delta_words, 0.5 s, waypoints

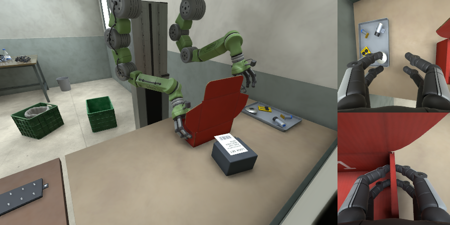R 99 442 557, 32 66 -68, -88 -5 -47, 4, tips 19 -13 146, 18 8 146, -18 9 143, -18 -14 143. L 418 297 790, 41 89 -19, -83 28 -48, 48, tips 19 32 146, 18 -32 147, -18 -32 147, -18 32 147. Base. Camera 488, 0 50 87, 100 -1 0

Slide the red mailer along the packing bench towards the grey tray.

R right 1 away 1 tipaway 0 close 4t500510496i500484493m500496499r500503499 L right 1 away 1 tipaway 0 close 1t500500500i500500500m500500500r500500500 B501615486
